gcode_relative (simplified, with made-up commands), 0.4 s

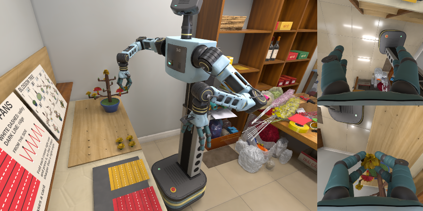R 341 -324 282, 1 1 -100, 99 12 1, 17, tips 19 -16 130, 19 18 130, -19 17 130, -19 -15 130. L 260 397 286, 0 0 -100, 0 -100 0, 112, tips 19 66 131, 19 -66 131, -19 -66 131, -19 66 131. Base. Camera 692 820 751, -44 -77 -47, -87 49 2

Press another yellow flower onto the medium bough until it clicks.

T1 G91 G1 X-17.9 Y-83.7 Z33.4 A0.0 B0.0 C0.0 S2.8
